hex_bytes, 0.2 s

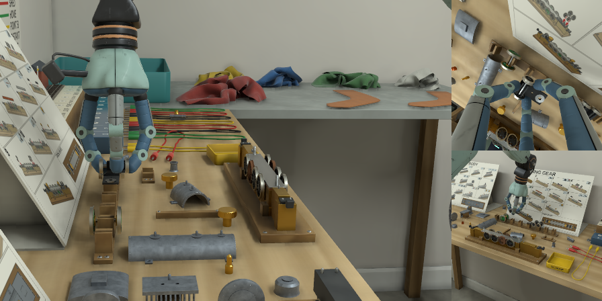R -140 219 836, 4 97 -23, -15 23 96, 25, tips 0 -21 146, 19 10 148, -17 9 147. Base. Camera 304, 1 23 97, 100 -3 0

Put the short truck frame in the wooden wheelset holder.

8688508EB7F18007F8EDE800800800800800800800800800800800800
